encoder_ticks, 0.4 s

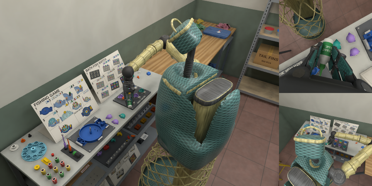R joints 95 23 82 128 -78 -71 133, 425 111 103, -24 15 -96, 52 86 0, 29. Torso joints 621. Camera -512 903 1137, 57 -55 -61, -67 -74 3
3134,2312,2980,3502,1161,1242,3557,29,621

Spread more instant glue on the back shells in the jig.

3001,2453,3044,3491,1298,1351,3480,0,622
